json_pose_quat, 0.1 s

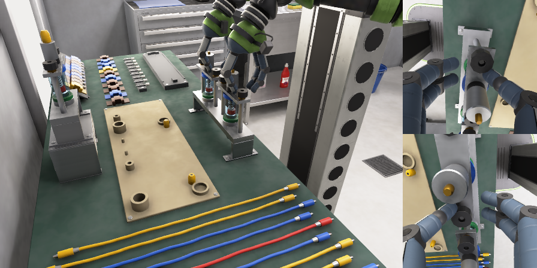R 260 -52 185, 0 0 -100, -100 1 0, 30, tips 0 -25 146, 12 22 146, -12 22 146. L 262 111 186, 0 0 -100, 100 -1 0, 30, tips 0 25 146, 12 -22 147, -12 -22 147. Base. Camera 605 718 478, -30 -79 -53, -93 36 -2
{"right": {"position": [0.260, -0.052, 0.185], "rotation": [0.001, 0.704, -0.710, 0.002], "gripper": 0.030, "thumb": [0.000, -0.025, 0.146], "index": [0.012, 0.022, 0.146], "middle": [-0.012, 0.022, 0.146]}, "left": {"position": [0.262, 0.111, 0.186], "rotation": [0.002, 0.711, 0.703, 0.000], "gripper": 0.030, "thumb": [0.000, 0.025, 0.146], "index": [0.012, -0.022, 0.147], "middle": [-0.012, -0.022, 0.147]}, "base": [0.000, 0.000, 0.000]}

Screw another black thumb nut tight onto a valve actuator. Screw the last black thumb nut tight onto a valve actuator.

{"right": {"position": [0.241, -0.053, 0.185], "rotation": [0.001, 0.704, -0.710, 0.003], "gripper": 0.026, "thumb": [0.000, -0.021, 0.145], "middle": [-0.012, 0.021, 0.146]}, "left": {"position": [0.243, 0.112, 0.186], "gripper": 0.027, "thumb": [0.000, 0.022, 0.145], "index": [0.012, -0.021, 0.146], "middle": [-0.012, -0.022, 0.146]}}
